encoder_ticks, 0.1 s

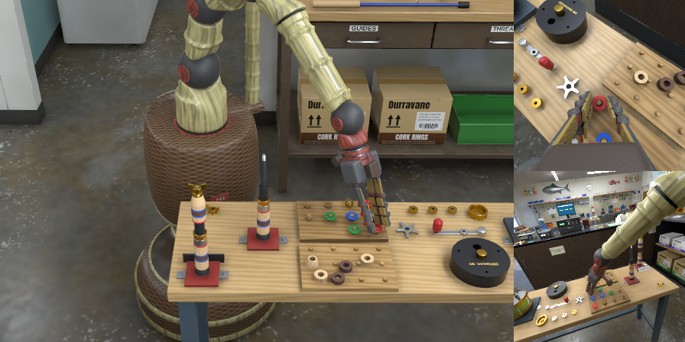R joints -23 13 34 86 -2 20 2, 679 270 46, 42 16 -90, 38 -93 1, 30. Torso joints 52. Base. Camera 1798 -462 1153, -76 28 -59, 34 94 0
1789,2199,2439,3023,2029,2274,2071,30,52,0,0,2048

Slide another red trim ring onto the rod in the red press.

1798,2168,2428,3036,2045,2300,2056,21,52,0,0,2048
